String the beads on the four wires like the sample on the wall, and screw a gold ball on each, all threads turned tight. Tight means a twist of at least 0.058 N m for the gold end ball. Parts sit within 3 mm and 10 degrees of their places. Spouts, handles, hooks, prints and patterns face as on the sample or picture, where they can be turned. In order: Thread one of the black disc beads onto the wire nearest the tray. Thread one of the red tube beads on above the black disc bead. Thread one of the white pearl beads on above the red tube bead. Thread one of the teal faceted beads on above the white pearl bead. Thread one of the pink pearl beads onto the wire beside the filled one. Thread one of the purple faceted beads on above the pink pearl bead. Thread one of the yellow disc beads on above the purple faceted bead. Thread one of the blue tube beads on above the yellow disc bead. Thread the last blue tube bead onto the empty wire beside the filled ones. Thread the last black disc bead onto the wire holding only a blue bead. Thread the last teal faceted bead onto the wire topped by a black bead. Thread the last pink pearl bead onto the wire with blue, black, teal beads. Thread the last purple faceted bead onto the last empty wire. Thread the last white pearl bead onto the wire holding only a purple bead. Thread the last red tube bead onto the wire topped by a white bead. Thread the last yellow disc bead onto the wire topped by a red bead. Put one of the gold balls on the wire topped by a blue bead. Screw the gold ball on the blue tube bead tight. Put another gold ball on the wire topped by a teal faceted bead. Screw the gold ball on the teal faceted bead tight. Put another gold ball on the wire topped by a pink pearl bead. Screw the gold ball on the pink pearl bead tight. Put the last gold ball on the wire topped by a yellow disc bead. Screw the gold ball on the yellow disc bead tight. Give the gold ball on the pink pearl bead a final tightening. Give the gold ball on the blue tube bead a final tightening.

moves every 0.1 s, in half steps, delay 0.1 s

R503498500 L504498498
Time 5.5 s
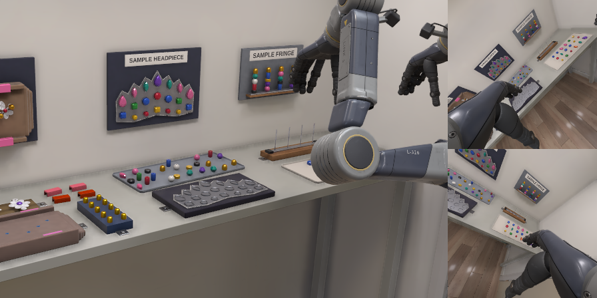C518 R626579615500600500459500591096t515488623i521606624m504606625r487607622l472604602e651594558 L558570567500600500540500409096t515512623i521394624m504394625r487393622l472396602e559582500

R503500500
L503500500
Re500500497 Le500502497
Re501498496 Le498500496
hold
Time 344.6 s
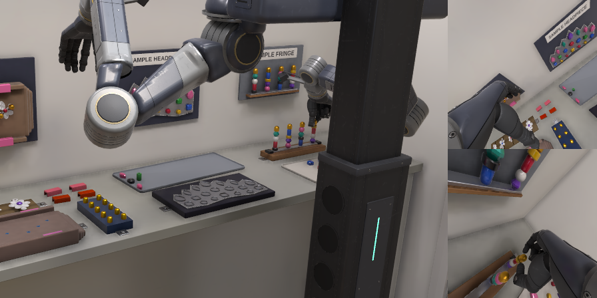C518 R584632726503600505540495592012t517527606i517566608m507543570r491540563l479539556e633602655 L431570593501600500556500417096t515512623i521394624m504394625r487393622l472396602e455576520

R503500500499398502500r500500502l500500502e583452455
R503498500500394503500m500500502l500500502
R502498501502406501500
R499498502500416503500t501501500i500499500r500500501
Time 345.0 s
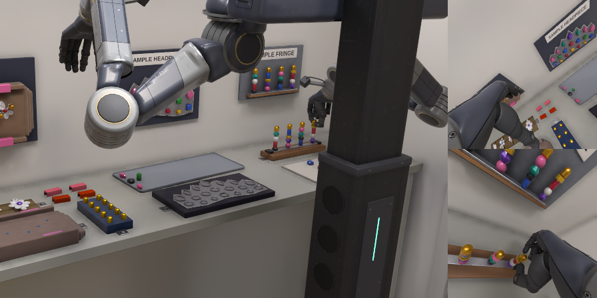C518 R584632726500600504468496595012t517527606i517566608m507543574r490540565l479539559e650592647 L431570593501600500556500417096t515512623i521394624m504394625r487393622l472396602e455576520

R500498500500422503500t501505500i501495500
R502498501502426501500
R502498501502428501500i500495500
R500496500499424502500t500502500i500495500
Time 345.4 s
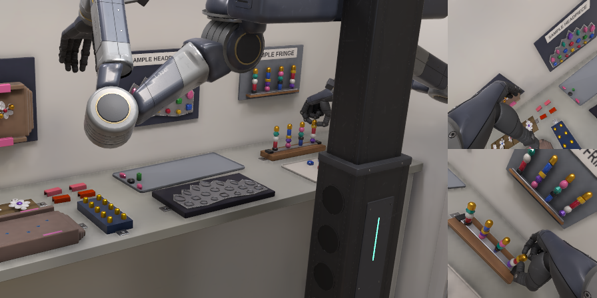C518 R584632727497600503421496561006t518531606i518562608m507543574r490540566l479539560e657578651 L431570593501600500556500417096t515512623i521394624m504394625r487393622l472396602e455576520

R498498499499414502500i501495500
R496498499500408503500t500502500i500500499
R497498497502412501500t500501500i500499499e456484570
R498498496502428501500t500501498i500497498m500500499r500500499
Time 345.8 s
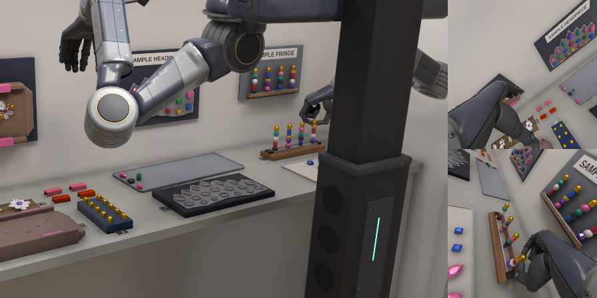C518 R583632727495600500400495501004t518532607i518560608m507543574r490540566l479539560e651577662 L431570593501600500556500417096t515512623i521394624m504394625r487393622l472396602e455576520

R500498497500482500500t500503498i501494498m500500497r500500498l500500498
R503498497500542500500t500505497i501493497r500500497l501500497
R504498495501576498500m500500497r500500497e545510438
R505498497501586498500t501506497i501494497m500500497r500500497l501501497
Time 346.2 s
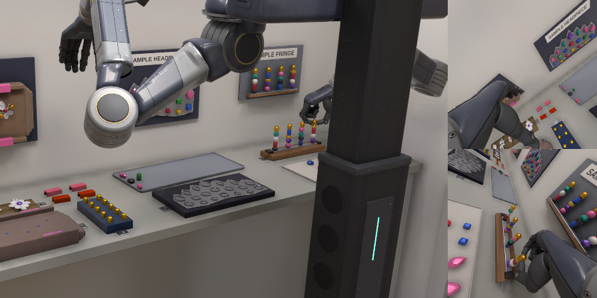C518 R583632727495600500400495503003t517533606i518559608m507543572r491540564l479539557e649576665 L431570593501600500556499417096t515512623i521394624m504394625r487393622l472396602e455576520

R504498498500588500500m500500497r500500497
R503498497502582501500i501493497m500500497r500500497l500500498e524506450
R501498496502576501500t501505498m500500497r500500497l500500498e509520458
R501498496500576500500
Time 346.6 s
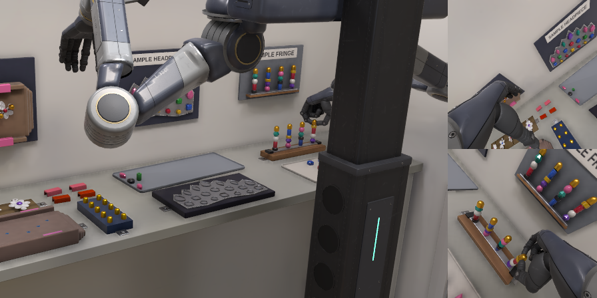C518 R584632727497600503421496561002t518534605i518559608m507543568r491540560l479540555e657577652 L431570593501600500556500417096t515512623i521394624m504394625r487393622l472396602e455576520

R501498496500578500500m500500497r499501497l500501498e483548477
R500498497503580500500
R500498497503588500500
R500498497501602498500m500501498r500501499l500501498
